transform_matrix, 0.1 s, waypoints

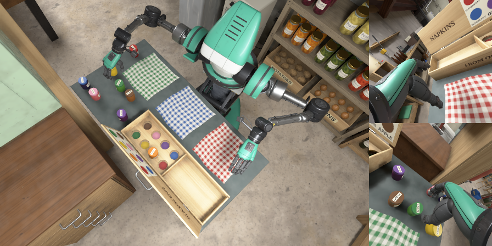R 502 -445 158, 1 1 -100, 99 -17 1, 60, tips 15 10 125, 23 84 126, 6 84 126, -10 40 66, -21 39 59. L 522 328 155, 35 2 -94, -94 -7 -35, 96, tips 15 12 123, 21 -106 124, 4 -106 125, -13 -107 122, -28 -104 102. Base. Camera 902 237 1264, -33 -18 -93, -59 81 5
right matrix: 0.171 0.985 0.010 0.502 0.985 -0.171 0.006 -0.445 0.008 0.009 -1.000 0.158; gripper: 0.060; thumb: 0.015 0.010 0.125; index: 0.023 0.084 0.126; middle: 0.006 0.084 0.126; ring: -0.010 0.040 0.066; little: -0.021 0.039 0.059
left matrix: 0.076 -0.935 0.345 0.522 -0.997 -0.074 0.018 0.328 0.009 -0.346 -0.938 0.155; gripper: 0.096; thumb: 0.015 0.012 0.123; index: 0.021 -0.106 0.124; middle: 0.004 -0.106 0.125; ring: -0.013 -0.107 0.122; little: -0.028 -0.104 0.102
base: 0.000 0.000 0.000

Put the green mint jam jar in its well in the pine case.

right matrix: 0.179 0.984 0.014 0.505 0.984 -0.179 0.004 -0.446 0.007 0.013 -1.000 0.142; gripper: 0.070; thumb: 0.015 0.004 0.125; index: 0.023 0.089 0.126; middle: 0.006 0.089 0.125; little: -0.021 0.039 0.060
